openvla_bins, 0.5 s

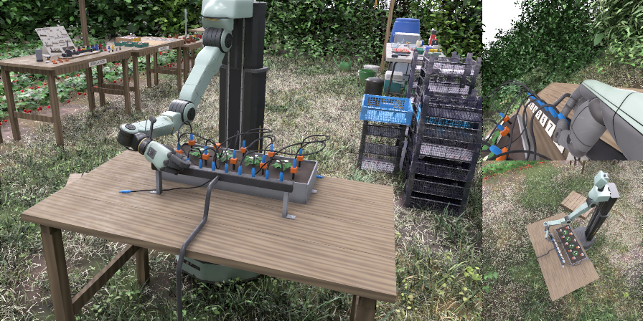R -187 13 1545, 86 35 37, 24 36 -90, 0, tips 23 43 129, 25 66 131, 8 54 76, -13 52 67. Base. Camera 1507, 3 -93 -38

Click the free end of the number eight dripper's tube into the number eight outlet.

128 137 131 128 128 128 0 128 129 127 128 128 128 128 128 128 128 128 128 128 128 128
